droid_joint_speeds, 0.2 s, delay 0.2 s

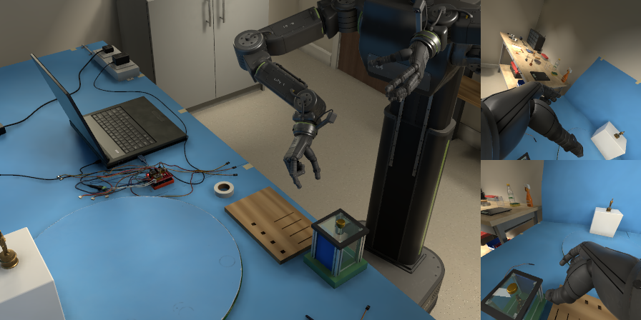R joints 71 39 -91 115 24 -58 120, 527 -13 234, 15 59 -80, 97 -23 1, 33, tips 12 8 104, 13 70 105, 6 37 62, -8 34 56, -18 32 50. L joints -38 128 66 135 55 -72 172, 502 130 572, 71 -61 -36, -61 -78 12, 81, tips 13 10 103, 18 -89 104, 3 -89 105, -11 -90 102, -24 -88 86. Torso joints 783. Base. Camera 1505 604 1142, -61 -53 -59, -65 76 0

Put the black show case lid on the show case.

[0.00, 0.01, 0.00, 0.00, 0.00, 0.00, 0.00, 0.60, 0.000, 0.000, 0.000, 0.000, 0.000, 0.000, 0.000, 0.000, 0.000, 0.000, 0.000, 0.000, 0.000, 0.000, 0.000, 0.00, 0.01, 0.00, 0.00, 0.00, -0.01, 0.01, 0.00, 0.000, 0.000, 0.000, 0.000, 0.000, 0.000, 0.000, 0.000, 0.000, 0.000, 0.000, 0.000, 0.000, 0.000, 0.000, 0.000, 0.000, 0.000, 0.00]
